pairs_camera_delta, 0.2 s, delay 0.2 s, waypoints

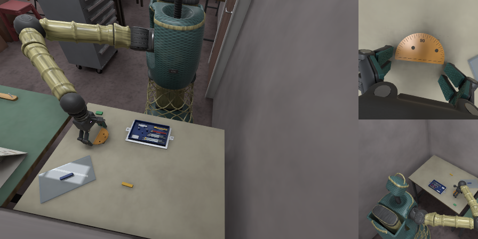R -435 78 837, 0 62 78, -33 74 -59, 106. Base. Camera 776, 10 -59 -80

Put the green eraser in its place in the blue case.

position x=-3 y=-80 z=-14 rotation rx=+1.2 ry=-5.1 rz=-3.1 grip=-40 | base forward=+0 left=+0 turn_left=+0.0
